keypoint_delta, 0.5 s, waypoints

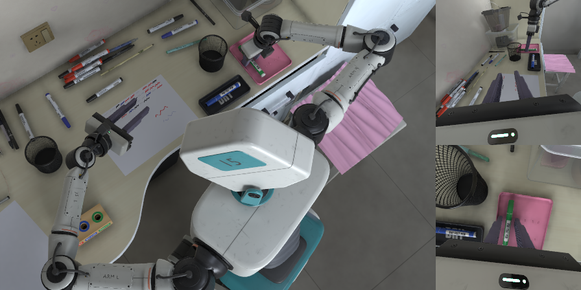R 218 1556 843, -10 99 14, 80 0 59, 34. L -131 1434 604, 52 40 76, 82 0 -57, 34. Base. Camera 2335, 7 94 32, 100 -7 0

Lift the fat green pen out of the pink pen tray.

R500491499527499521472499481 L500500500501500501501500501 B499500500
